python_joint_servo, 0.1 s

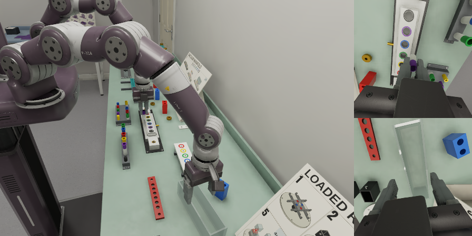R joints 38 66 6 67 0 41 -133, 466 -505 914, 0 0 -100, 100 9 0, 72. L joints -24 40 34 87 -1 20 -71, 412 32 902, -1 1 -100, -100 10 1, 15. Torso joints 816. Base. Camera 241 -871 1436, 31 79 -53, 94 -34 4
right.servo_j([0.660, 1.154, 0.102, 1.164, -0.004, 0.719, -2.314])
right.gripper.move(0.072)
left.servo_j([-0.420, 0.698, 0.597, 1.514, -0.011, 0.342, -1.237])
left.gripper.move(0.015)
torso.move(0.816)
base.move(0.000, 0.000, 0.000)

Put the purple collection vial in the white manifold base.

right.servo_j([0.660, 1.153, 0.102, 1.165, -0.004, 0.719, -2.314])
left.servo_j([-0.493, 0.779, 0.546, 1.410, 0.008, 0.409, -1.183])
left.gripper.move(0.011)
